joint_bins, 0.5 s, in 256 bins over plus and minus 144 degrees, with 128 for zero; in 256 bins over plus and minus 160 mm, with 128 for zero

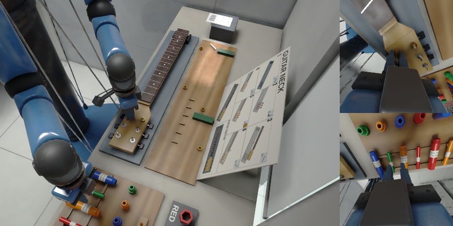R joints 35 2 109 0 -111 -35, 373 -425 83, 0 0 -100, -1 -100 0, 23. L joints -51 15 88 0 -103 94, 362 -129 57, 0 0 -100, 69 -73 0, 15. Torso joints 725. Base. Camera 631 -537 742, -16 55 -82, 94 33 3

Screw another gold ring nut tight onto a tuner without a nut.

128 128 128 128 128 128 64 128 128 128 128 128 71 0 128 128 128 128
